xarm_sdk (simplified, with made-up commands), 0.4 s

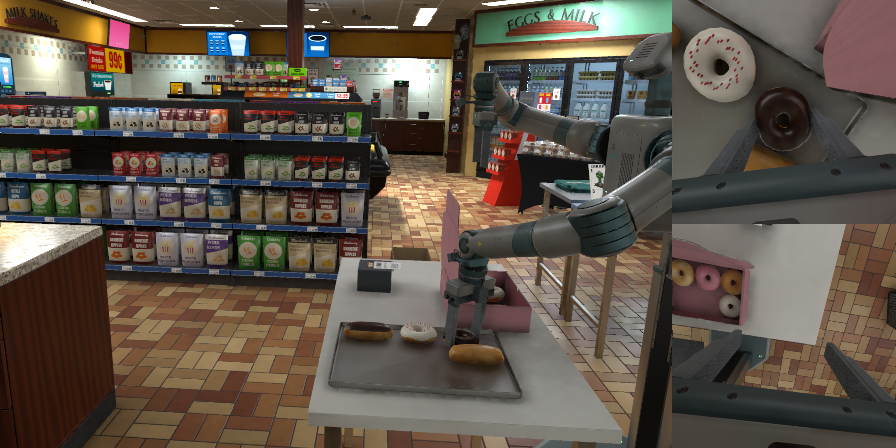R 447 -344 414, 0 0 -100, 0 -100 0, 128. L 572 239 23, 5 -7 -100, -81 -59 0, 79. Base. Camera 830 1578 630, 5 -97 -23, -100 -6 2
right.set_servo_cartesian([447.2, -344.4, 414.4, 180.0, 0.1, 0.0])
right.set_gripper_position(850)
left.set_servo_cartesian([572.4, 239.2, 22.6, -179.9, -5.1, -54.0])
left.set_gripper_position(525)
base.move(0.0, 0.0, 0.0)

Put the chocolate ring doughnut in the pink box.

right.set_servo_cartesian([447.1, -344.5, 414.4, 180.0, 0.1, 0.0])
left.set_servo_cartesian([564.0, 234.7, 98.3, -179.9, -5.1, -53.7])
left.set_gripper_position(522)
base.move(0.1, 0.0, 0.0)
